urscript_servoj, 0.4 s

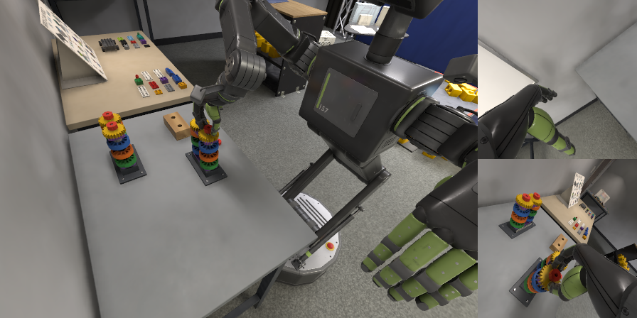R joints 128 17 -119 98 -75 103 -34, 454 -138 181, 0 0 -100, 20 -98 0, 27, tips 15 25 124, 24 67 125, 6 68 126, -10 41 58, -22 41 52. L joints 117 71 -74 112 90 -97 40, 417 327 309, 0 0 -100, -100 0 0, 96, tips 15 12 123, 21 -106 124, 4 -106 125, -13 -107 122, -28 -104 102. Torso joints 337. Base. Camera 669 310 565, -42 -57 -71, -84 53 7
servoj([2.2278, 0.2895, -2.0709, 1.7139, -1.3161, 1.7973, -0.5921]) # right
rq_move(183) # right
set_thumb([0.015, 0.025, 0.124]) # right
set_index([0.024, 0.067, 0.125]) # right
set_middle([0.006, 0.068, 0.126]) # right
set_ring([-0.010, 0.041, 0.058]) # right
set_little([-0.022, 0.041, 0.052]) # right
servoj([2.0438, 1.2379, -1.2944, 1.9496, 1.5632, -1.6968, 0.7040]) # left
rq_move(0) # left
set_thumb([0.015, 0.012, 0.123]) # left
set_index([0.021, -0.106, 0.124]) # left
set_middle([0.004, -0.106, 0.125]) # left
set_ring([-0.013, -0.107, 0.122]) # left
set_little([-0.028, -0.104, 0.102]) # left
set_torso([0.337])
set_base([0.000, 0.000, 0.0000])

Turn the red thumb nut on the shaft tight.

servoj([2.2758, 0.5563, -2.0261, 2.0580, -1.6851, 1.4639, -1.2294]) # right
rq_move(180) # right
set_thumb([0.015, 0.025, 0.125]) # right
set_index([0.024, 0.068, 0.125]) # right
set_middle([0.006, 0.069, 0.126]) # right
set_ring([-0.010, 0.040, 0.064]) # right
set_little([-0.021, 0.039, 0.057]) # right
servoj([2.0405, 1.2402, -1.2960, 1.9521, 1.5609, -1.6929, 0.7039]) # left
set_torso([0.338])
set_base([0.000, 0.000, -0.0001])
